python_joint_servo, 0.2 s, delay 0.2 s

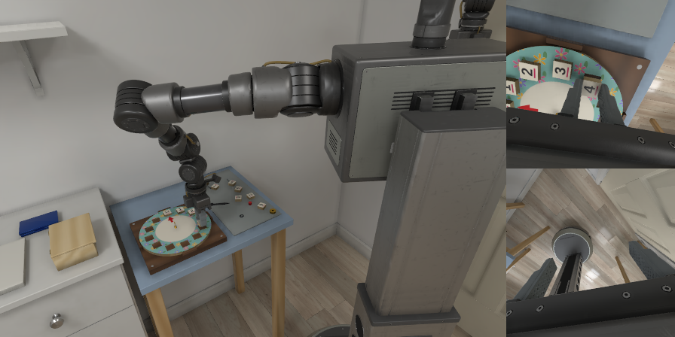R joints -31 139 43 113 -72 37 150, 454 -358 487, 0 0 -100, 0 -100 0, 110. L joints 60 89 -111 110 -41 -17 -136, 233 560 60, 0 0 -100, -87 -49 0, 25. Torso joints 913. Camera -621 376 755, 86 -1 -50, -3 -100 -4
right.servo_j([-0.534, 2.433, 0.744, 1.969, -1.253, 0.649, 2.615])
right.gripper.move(0.110)
left.servo_j([1.048, 1.548, -1.945, 1.928, -0.708, -0.288, -2.380])
left.gripper.move(0.025)
torso.move(0.913)

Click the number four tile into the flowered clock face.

left.servo_j([1.031, 1.535, -1.955, 1.913, -0.679, -0.290, -2.385])
left.gripper.move(0.000)
